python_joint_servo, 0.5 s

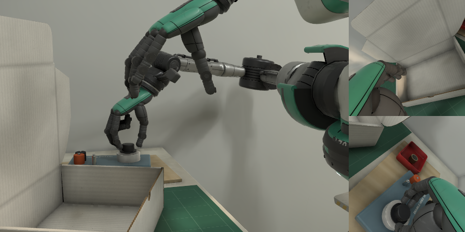R joints 140 86 -118 117 83 -62 21, 513 -334 78, 0 -1 -100, 98 21 -1, 35, tips 15 21 124, 24 72 125, 6 71 125, -10 39 64, -22 40 57. L joints 126 36 -75 113 83 -101 75, 463 49 245, -1 0 -100, -100 0 1, 96, tips 15 12 123, 21 -106 124, 4 -106 125, -13 -107 122, -28 -104 102. Torso joints 169. Base. Camera 560 661 296, -16 -98 -15, -99 16 -1
right.servo_j([2.438, 1.499, -2.067, 2.043, 1.447, -1.079, 0.374])
right.gripper.move(0.035)
right.move_thumb(0.015, 0.021, 0.124)
right.move_index(0.024, 0.072, 0.125)
right.move_middle(0.006, 0.071, 0.125)
right.move_ring(-0.010, 0.039, 0.064)
right.move_little(-0.022, 0.040, 0.057)
left.servo_j([2.206, 0.625, -1.308, 1.964, 1.447, -1.755, 1.307])
left.gripper.move(0.096)
left.move_thumb(0.015, 0.012, 0.123)
left.move_index(0.021, -0.106, 0.124)
left.move_middle(0.004, -0.106, 0.125)
left.move_ring(-0.013, -0.107, 0.122)
left.move_little(-0.028, -0.104, 0.102)
torso.move(0.169)
base.move(0.000, 0.000, 0.000)

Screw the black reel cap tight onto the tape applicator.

right.servo_j([2.254, 1.295, -1.974, 1.579, 2.253, -1.281, -1.081])
right.move_index(0.024, 0.071, 0.125)
right.move_ring(-0.010, 0.040, 0.066)
right.move_little(-0.022, 0.040, 0.059)
left.servo_j([2.204, 0.626, -1.309, 1.965, 1.445, -1.754, 1.306])
